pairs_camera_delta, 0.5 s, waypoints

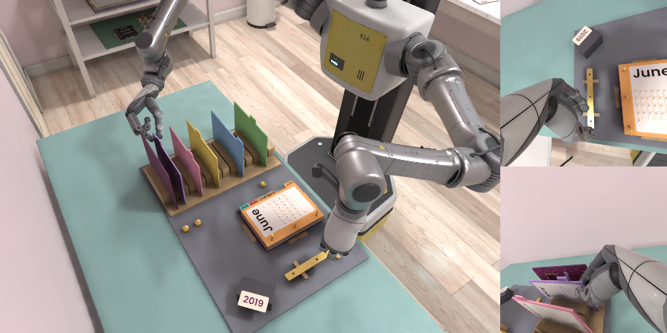R -264 -84 1040, 44 90 -3, -84 40 -36, 0, tips 16 38 134, 18 60 135, 7 47 80, -11 43 71. L 198 154 881, 24 18 95, 35 -93 9, 32, tips 15 -27 134, 25 -75 135, 7 -75 135, -11 -44 71. Base. Camera 853, 1 -67 -75

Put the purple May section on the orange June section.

R: position x=-1 y=+1 z=+0 rotation rx=+0.1 ry=-0.1 rz=-0.1 thumb thumb_x=+0 thumb_y=+6 thumb_z=+0 index index_x=+0 index_y=-4 index_z=+1 middle middle_x=+0 middle_y=+0 middle_z=-1 ring ring_x=+0 ring_y=+0 ring_z=+0 | L: position x=+0 y=+0 z=+0 grip=+1 thumb thumb_x=+0 thumb_y=+0 thumb_z=+0 index index_x=+0 index_y=+0 index_z=+0 middle middle_x=+0 middle_y=-1 middle_z=+0 ring ring_x=+0 ring_y=+0 ring_z=+0 | base forward=+0 left=+0 turn_left=+0.0
